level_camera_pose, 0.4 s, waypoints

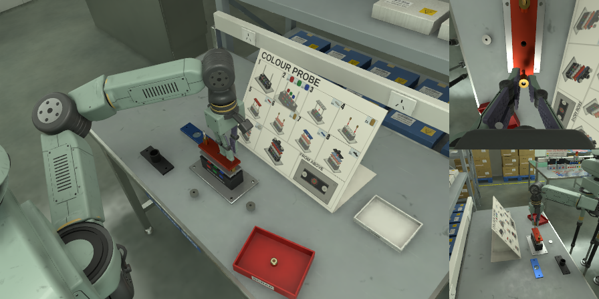R -61 665 640, 0 100 0, 75 0 66, 14. Base. Camera 820, -8 72 69, 99 11 0
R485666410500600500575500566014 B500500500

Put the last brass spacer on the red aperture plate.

R485672410500600500575500566010
